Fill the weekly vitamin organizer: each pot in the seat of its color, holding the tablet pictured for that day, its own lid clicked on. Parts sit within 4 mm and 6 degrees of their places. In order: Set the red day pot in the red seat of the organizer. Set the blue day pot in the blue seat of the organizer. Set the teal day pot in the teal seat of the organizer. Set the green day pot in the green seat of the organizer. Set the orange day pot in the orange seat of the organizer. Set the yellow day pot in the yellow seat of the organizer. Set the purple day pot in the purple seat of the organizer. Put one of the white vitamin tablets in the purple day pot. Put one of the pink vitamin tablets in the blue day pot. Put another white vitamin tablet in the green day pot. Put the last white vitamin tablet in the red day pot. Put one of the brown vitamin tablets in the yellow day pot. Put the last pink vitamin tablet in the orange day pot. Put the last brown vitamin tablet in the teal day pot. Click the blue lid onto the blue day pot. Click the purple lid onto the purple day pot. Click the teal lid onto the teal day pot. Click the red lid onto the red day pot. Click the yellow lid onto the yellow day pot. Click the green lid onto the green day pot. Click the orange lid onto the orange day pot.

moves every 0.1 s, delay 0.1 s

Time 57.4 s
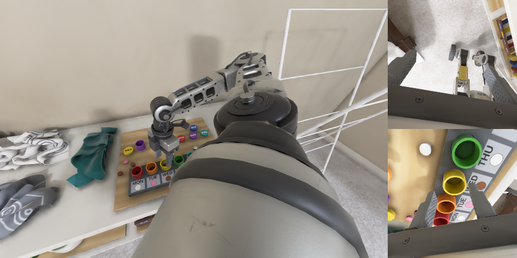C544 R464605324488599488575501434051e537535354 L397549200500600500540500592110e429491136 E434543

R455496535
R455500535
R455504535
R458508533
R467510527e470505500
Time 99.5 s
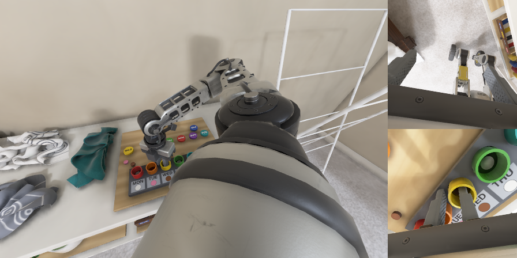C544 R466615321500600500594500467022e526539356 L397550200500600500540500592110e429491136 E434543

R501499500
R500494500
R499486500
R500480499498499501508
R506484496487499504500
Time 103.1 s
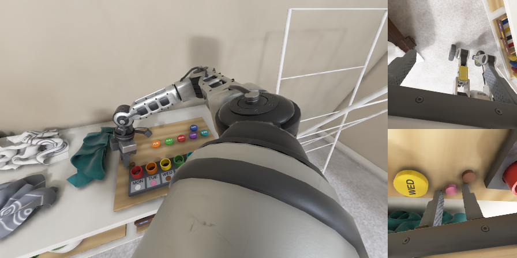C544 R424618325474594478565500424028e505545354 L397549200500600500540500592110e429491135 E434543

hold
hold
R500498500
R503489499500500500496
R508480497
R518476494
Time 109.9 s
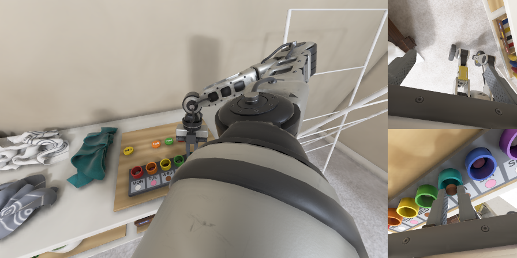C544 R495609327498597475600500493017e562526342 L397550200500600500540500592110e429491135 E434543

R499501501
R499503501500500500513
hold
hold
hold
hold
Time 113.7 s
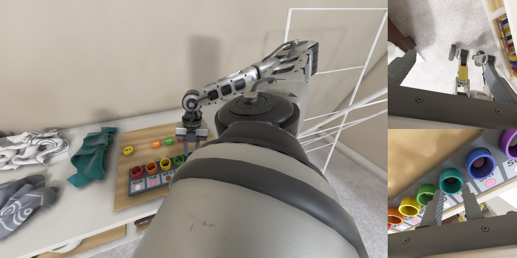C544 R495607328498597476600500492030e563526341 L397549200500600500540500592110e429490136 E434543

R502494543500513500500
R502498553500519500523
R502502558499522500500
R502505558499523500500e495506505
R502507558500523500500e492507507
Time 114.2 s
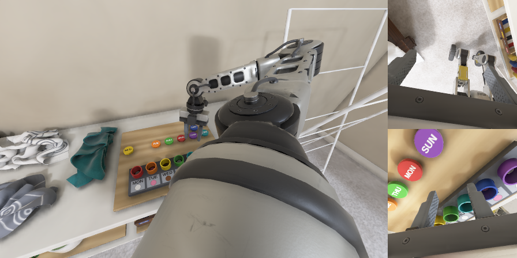C544 R496606354491597476593500463053e562526341 L397549200500600500540500592110e429490135 E434543

R502509556501523500500e489508509
R502512547500520500500e485504510
R502513534500515500500e487504509
R501509518501508500500
R500503506
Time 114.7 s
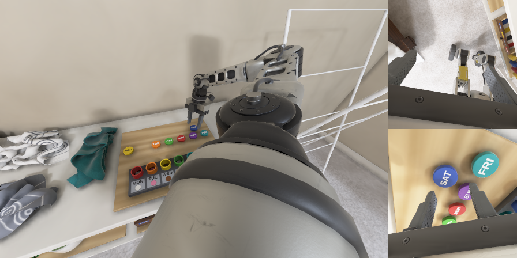C544 R497611377483597480575499434053e556529346 L397550200500600500540500592110e429491135 E434543

hold
hold
R500512500
R500521500
R500518500
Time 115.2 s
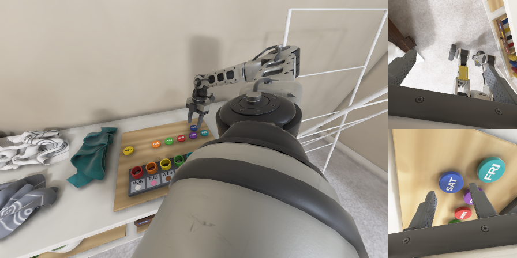C544 R496615378483597481574500433053e554530347 L397549200500600500540500592110e429491136 E434543

R499508500
R500502499
hold
R500500500500500500475
hold
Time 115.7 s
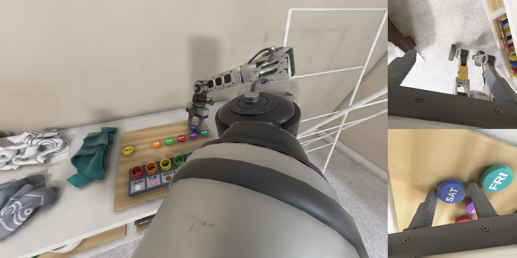C544 R496618378483597481574500433053e554530347 L397549200500600500540500592110e429491135 E434543

hold
hold
R500498499
R501489497
R502478492
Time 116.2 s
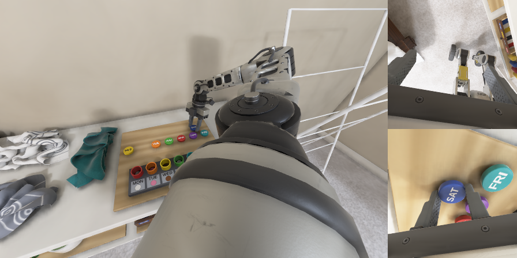C544 R496616377483597481575500433040e555530346 L397549200500600500540500592110e429491135 E434543

R505471480500499500500
R508471467
R510478458499498500500e528492478
R510486454
R510492453499498500500
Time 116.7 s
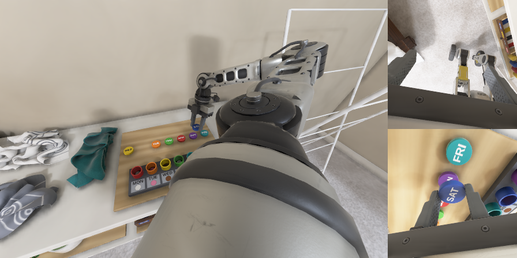C544 R500604360483597481576500435040e568525337 L397550200500600500540500592110e429491136 E434543

R511496452
R511500451500499500500
R510504453500499500500e515492480
R508508461499498500500e510497486
R506510472
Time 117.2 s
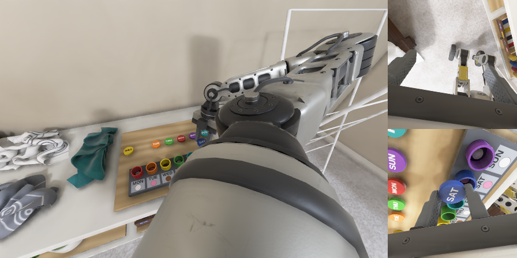C544 R506605336484597480578500437040e576520326 L397550200500600500540500592110e429491136 E434543

R504507485
R501503495
hold
hold
hold
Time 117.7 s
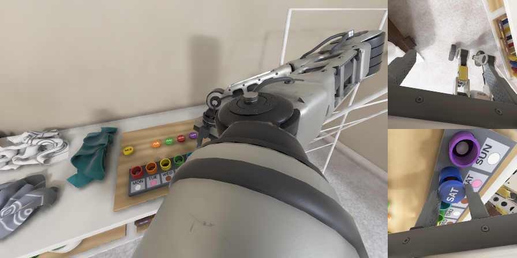C544 R507606332484597480578500437040e577519325 L397549200500600500540500592110e429491135 E434543

hold
R501503501
R501507501
R500509501
R500509500
R500511500
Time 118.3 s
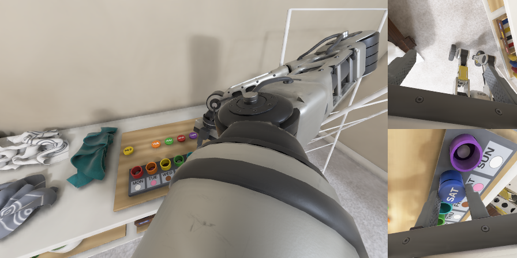C544 R507610332484597480578500437040e576520327 L397549200500600500540500592110e429491135 E434543

R500513500
R501513500
R501513500
R501511500500500499500
hold
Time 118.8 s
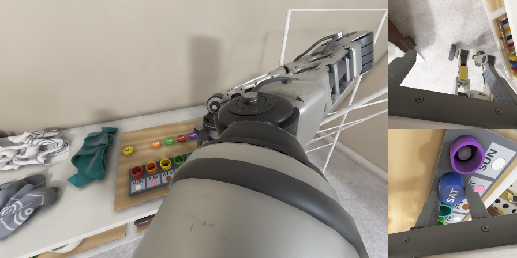C544 R507611333483597480578500437040e575520328 L397550200500600500540500592110e429491136 E434543

hold
R501506500
R501501500
R501501500
R501501500500500499513
hold
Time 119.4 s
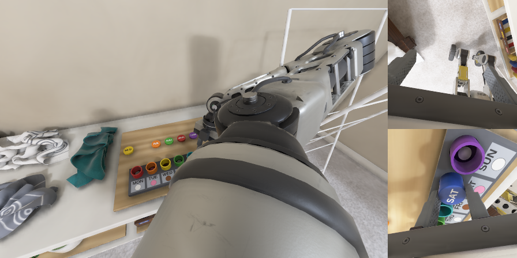C544 R507611333484597480578500437040e575520328 L397549200500600500540500592110e429491136 E434543

hold
hold
R500497500
R500485500
R499474503
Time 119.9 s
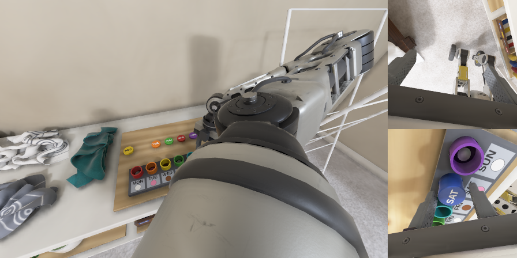C544 R507610332484597480578500437053e576519326 L397549200500600500540500592110e429491135 E434543

R493480517502501499500e501503500
R488494532502502498500
R485505540502502498500
R485509541502502498500
R486513539503502498500
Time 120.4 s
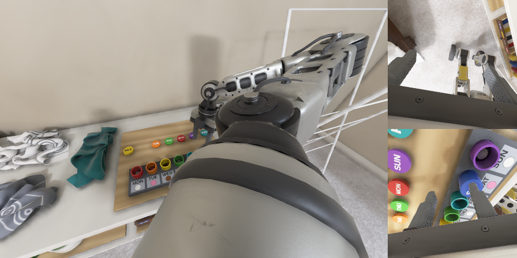C544 R502605346486598483576499435053e570522333 L397549200500600500540500592110e429491135 E434543

R487516537503501498500
R488515534502501499500
R490511528502501499500
R494506517
R498502506
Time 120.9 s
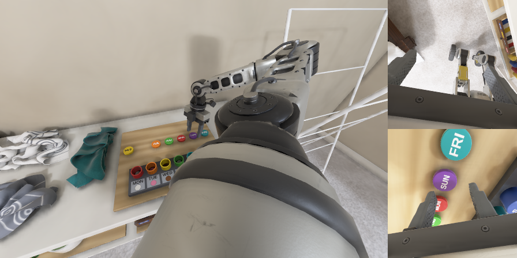C544 R496611363489598487575500434053e561526342 L397549200500600500540500592110e429491135 E434543

hold
hold
hold
R500512500500501500500
R500521499
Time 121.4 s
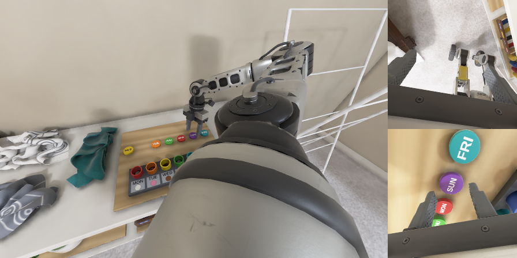C544 R496612364488599487575500434053e560526343 L397549200500600500540500592110e429491135 E434543

R500518500
R500509500
hold
hold
hold
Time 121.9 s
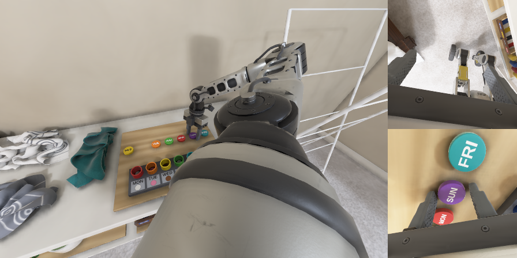C544 R496618364489599487574500433053e558527344 L397549200500600500540500592110e429491135 E434543

R500500500500500500475
hold
hold
hold
R502495498
R506486494
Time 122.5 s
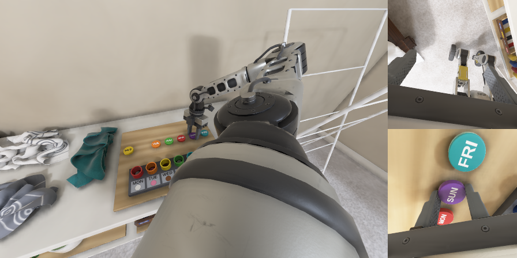C544 R496617363489599487574500433040e559527344 L397549200500600500540500592110e429491135 E434543

R512479486e520494485
R521477477e527491477
R526480471e531488471
R529484468
R530488466
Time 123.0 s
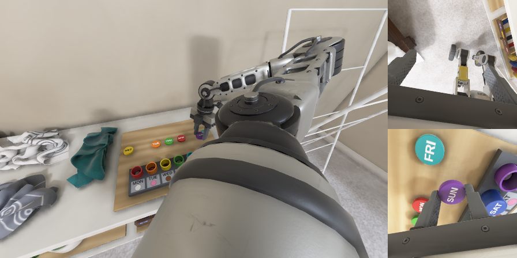C544 R508607349488599488574500433040e572522331 L397550200500600500540500592110e429491135 E434543

R531493466
R527498469
R521503476e514492475
R514505484
hold
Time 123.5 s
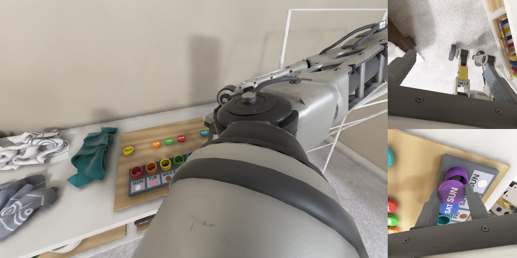C544 R520607337488599487574500433040e581515317 L397550200500600500540500592110e429491136 E434543

hold
hold
hold
R500504500
R500507501
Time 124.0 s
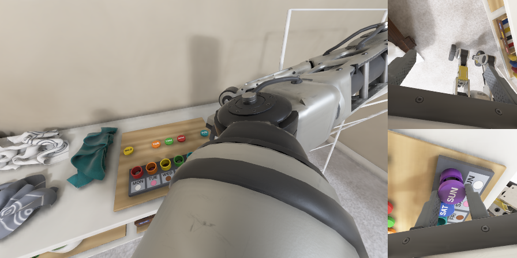C544 R520607337489598487574500433040e581515317 L397550200500600500540500592110e429491136 E434543

R501509501
R501509500
R500511500
R500513500
R500513500
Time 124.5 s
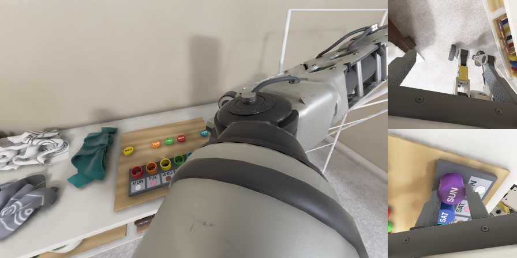C544 R520611338488599488574500433040e580516320 L397550200500600500540500592110e429491136 E434543

hold
hold
hold
R500506500
R500502500
R500501500
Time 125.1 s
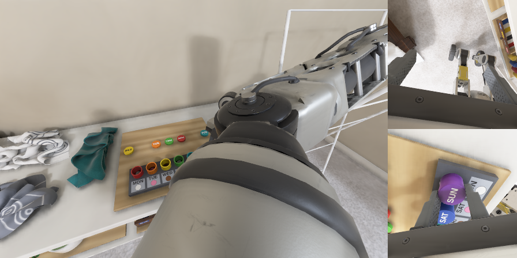C544 R520611337488599487574500433040e580516319 L397550200500600500540500592110e429491136 E434543

R500501500500500500513
hold
hold
hold
R500498500
